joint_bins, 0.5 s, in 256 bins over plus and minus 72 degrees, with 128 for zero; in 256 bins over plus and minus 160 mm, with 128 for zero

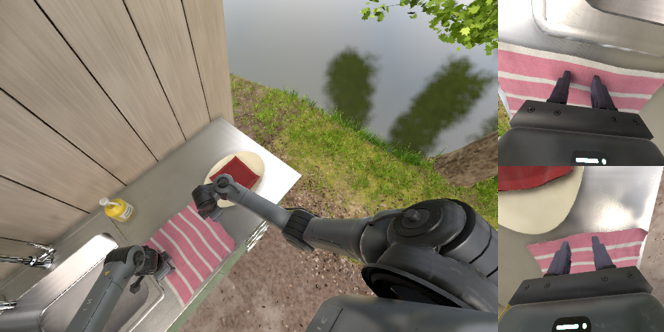R joints 18 1 -11 70 -59 -85 -20, 482 -127 73, 0 0 -100, -100 1 0, 41. L joints 59 15 -103 56 -55 -13 39, 484 137 13, 0 0 -100, 100 -1 0, 40. Torso joints 709. Base. Camera 205 -49 916, 34 -37 -87, -74 -67 0

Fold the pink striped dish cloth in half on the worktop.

132 129 114 120 139 136 129 112 128 128 128 128 128 128 128 109 128 128 128 128
